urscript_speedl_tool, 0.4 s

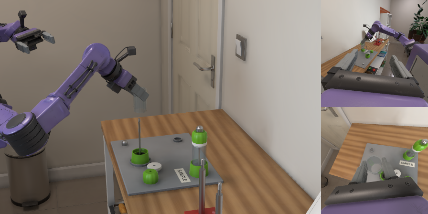R -75 513 1475, 59 70 41, 57 0 -82, 44. L -455 409 1748, 62 7 -78, -77 21 -60, 94. Camera 1630, 0 35 93, 100 1 0

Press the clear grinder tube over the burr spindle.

speedl(in_tool([-0.025, 0.045, -0.027, 0.00, 0.00, 0.00]), a=5) # right
rq_move(163) # right
speedl(in_tool([0.000, 0.000, 0.000, 0.00, 0.00, 0.00]), a=5) # left
rq_move(0) # left
